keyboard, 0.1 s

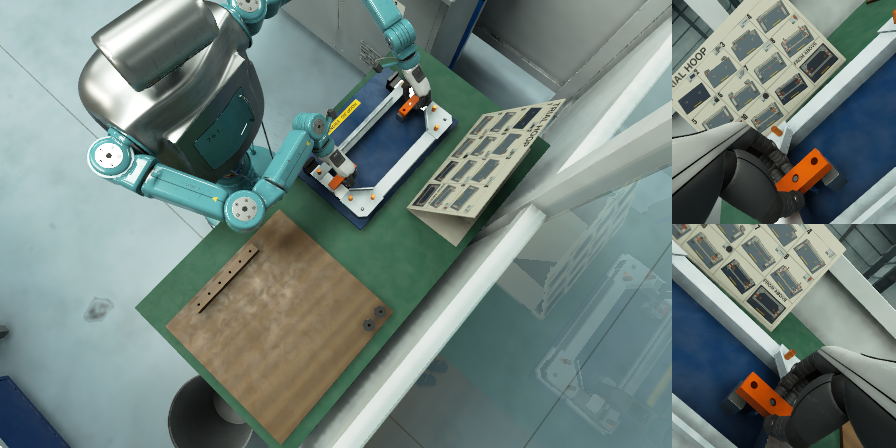R 21 1126 417, 0 100 0, 73 0 -68, 20, tips 16 30 124, 22 65 125, 5 65 125. L 243 1126 663, 0 100 0, -74 0 67, 20, tips 16 -30 124, 21 -65 125, 5 -65 125. Base. Camera 1201, 0 97 23, 100 0 0

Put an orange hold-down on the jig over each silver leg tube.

R> f4 x15 L> f3 x15
